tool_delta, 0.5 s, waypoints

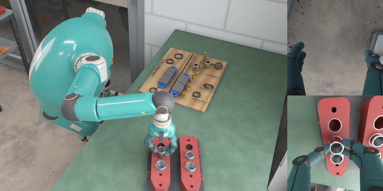R 57 879 665, 1 100 0, 100 -1 -6, 23, tips 0 -19 145, 12 21 147, -12 21 146. L -270 1595 1611, 0 100 0, 7 0 -100, 126, tips 0 75 145, 12 -74 147, -12 -74 147. Base. Camera 1812, 0 68 73, 100 0 0

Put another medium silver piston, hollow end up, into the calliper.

R500499511500500500485t500515494i500486495m500488496
